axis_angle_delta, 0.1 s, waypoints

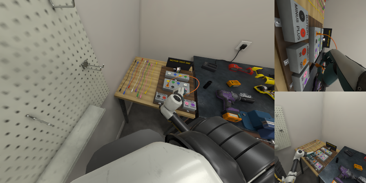R 273 -477 104, -23 -76 -60, 95 -32 4, 0, tips 18 36 106, 19 56 107, 6 45 63, -10 43 56, -22 42 51. Base. Head -22 53. Camera 60 -32 666, 55 -22 -81, -37 -93 0

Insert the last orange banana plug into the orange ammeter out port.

position: -0.3 -0.1 -1.8; rotation: -0.76 -0.27 -0.59 1.0; thumb: 0.1 1.5 -0.9; index: 0.2 -1.2 -0.7; middle: 0.0 0.0 0.0; ring: 0.0 0.0 0.0; little: 0.1 -0.1 0.0
base: 0.0 0.0 0.0
head: 0.2 -0.6
